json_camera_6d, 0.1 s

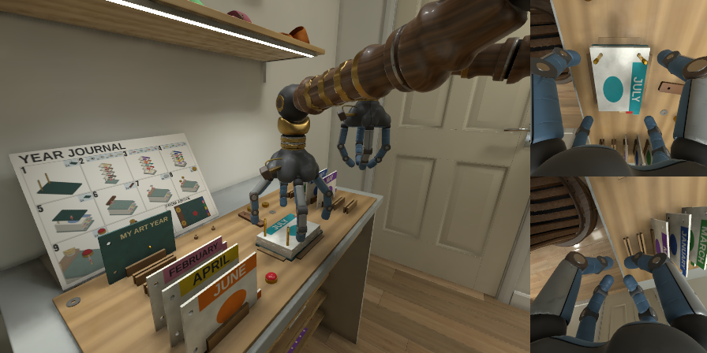R 294 -45 744, 1 95 30, 19 -29 94, 33, tips 0 -26 179, 27 0 179, 1 26 179, -26 0 179. L 67 103 635, 1 95 30, -99 4 -12, 167, tips 0 94 179, 93 0 179, 0 -93 179, -93 0 179. Base. Camera 1168, -1 -95 -30
{"right": {"position": [0.294, -0.045, 0.744], "rotation": [-0.982, -0.050, 0.184, 0.191, -0.292, 0.937], "gripper": 0.033, "thumb": [0.000, -0.026, 0.179], "index": [0.027, 0.000, 0.179], "middle": [0.001, 0.026, 0.179], "ring": [-0.026, 0.000, 0.179]}, "left": {"position": [0.067, 0.103, 0.635], "rotation": [0.133, 0.297, -0.946, -0.991, 0.045, -0.125], "gripper": 0.167, "thumb": [0.000, 0.094, 0.179], "index": [0.093, 0.000, 0.179], "middle": [0.000, -0.093, 0.179], "ring": [-0.093, 0.000, 0.179]}, "base": [0.000, 0.000, 0.000]}

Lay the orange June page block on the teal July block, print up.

{"right": {"position": [0.294, -0.045, 0.744], "rotation": [-0.982, -0.051, 0.184, 0.190, -0.293, 0.937], "gripper": 0.033, "thumb": [0.000, -0.026, 0.178], "index": [0.027, 0.000, 0.179], "middle": [0.000, 0.026, 0.179], "ring": [-0.026, 0.000, 0.179]}, "left": {"position": [0.067, 0.103, 0.635], "rotation": [0.133, 0.296, -0.946, -0.991, 0.045, -0.125], "gripper": 0.167, "thumb": [0.000, 0.093, 0.179], "index": [0.093, 0.000, 0.179], "middle": [0.001, -0.093, 0.179], "ring": [-0.094, 0.000, 0.178]}, "base": [0.000, 0.000, 0.000]}
